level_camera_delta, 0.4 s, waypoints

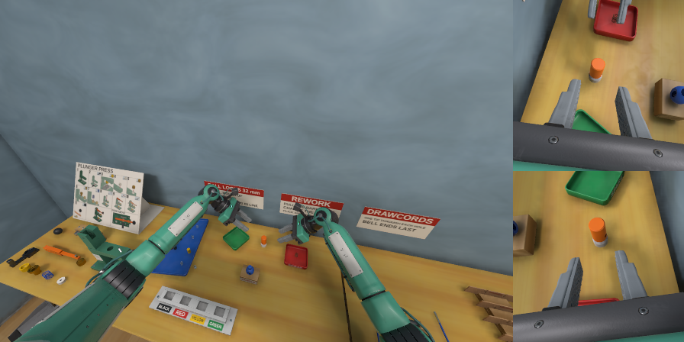R 106 653 502, -73 67 14, 19 0 98, 37. L -42 618 534, 73 67 -15, -21 0 -98, 40. Camera 742, 0 54 84, 100 0 0

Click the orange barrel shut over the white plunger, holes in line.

R502499500500500500500 L497499500500500500500
